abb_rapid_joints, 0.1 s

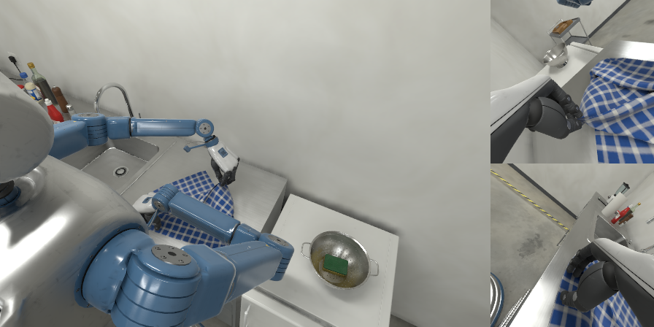R joints 42 18 -88 108 43 -54 -2, 398 194 82, 1 1 -100, 0 100 1, 46, tips 21 33 177, 33 100 178, 9 100 178, -14 58 94, -30 56 85. L joints 61 26 -80 76 99 -60 -62, 712 0 151, -1 -1 -100, 19 98 -1, 0, tips 22 -51 178, 36 -69 178, 12 -71 179, -14 -61 79, -31 -59 72. Torso joints 636. Camera -10 -437 1149, 63 29 -72, 45 -89 3
T_ROB_R: MoveAbsJ [41.6,17.9,-87.6,107.9,42.7,-54.2,-2.1], vmax, fine, tool0;
T_ROB_R: g_MoveTo 45.9;
T_ROB_R: Set_thumb [21.5,32.9,177.2];
T_ROB_R: Set_index [33.4,100.2,177.8];
T_ROB_R: Set_middle [8.8,100.1,177.7];
T_ROB_R: Set_ring [-13.9,57.6,93.8];
T_ROB_R: Set_little [-30.0,55.6,84.6];
T_ROB_L: MoveAbsJ [61.4,25.7,-80.1,76.2,99.0,-59.9,-62.4], vmax, fine, tool0;
T_ROB_L: g_MoveTo 0.0;
T_ROB_L: Set_thumb [22.4,-51.1,177.9];
T_ROB_L: Set_index [35.6,-69.1,177.8];
T_ROB_L: Set_middle [12.0,-71.2,178.7];
T_ROB_L: Set_ring [-14.1,-61.2,79.2];
T_ROB_L: Set_little [-31.1,-59.2,71.9];
Set_torso [636.3];

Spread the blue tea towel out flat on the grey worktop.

T_ROB_R: MoveAbsJ [41.5,18.0,-87.7,107.8,42.7,-53.8,-2.2], vmax, fine, tool0;
T_ROB_R: g_MoveTo 46.6;
T_ROB_R: Set_thumb [21.5,31.9,176.2];
T_ROB_R: Set_index [33.4,100.3,177.8];
T_ROB_R: Set_ring [-14.0,57.6,93.0];
T_ROB_R: Set_little [-30.4,55.6,84.8];
T_ROB_L: MoveAbsJ [61.8,26.2,-80.5,74.4,99.5,-58.4,-62.2], vmax, fine, tool0;
T_ROB_L: Set_thumb [25.1,-89.9,161.9];
T_ROB_L: Set_index [28.2,-53.6,171.2];
T_ROB_L: Set_middle [6.9,-54.7,169.5];
T_ROB_L: Set_ring [-14.3,-61.6,78.9];
T_ROB_L: Set_little [-30.4,-58.9,72.3];
